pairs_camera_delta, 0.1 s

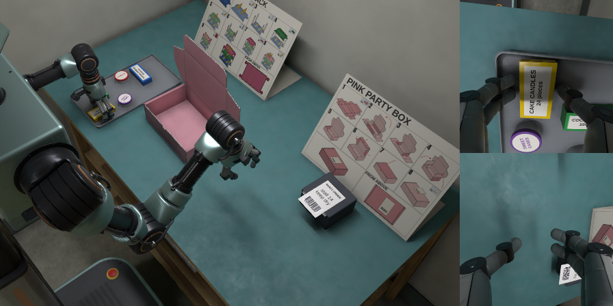R 35 43 1319, 19 41 89, 74 -65 14, 40, tips 0 -29 145, 12 28 146, -12 28 146. L -448 -148 1655, 0 62 79, -68 -58 46, 58, tips 0 38 146, 12 -37 147, -12 -37 147. Base. Camera 1231, 0 -62 -79

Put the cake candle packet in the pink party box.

R: position x=+0 y=+0 z=+0 grip=+1 thumb thumb_x=+0 thumb_y=+0 thumb_z=+0 index index_x=+0 index_y=+0 index_z=+0 middle middle_x=+0 middle_y=+0 middle_z=+0 | L: position x=-1 y=+0 z=+1 rotation rx=+0.2 ry=-0.1 rz=+0.0 grip=-5 thumb thumb_x=+0 thumb_y=-4 thumb_z=+0 index index_x=+0 index_y=+4 index_z=+0 middle middle_x=+0 middle_y=+4 middle_z=+0 | base forward=+0 left=+0 turn_left=+0.0
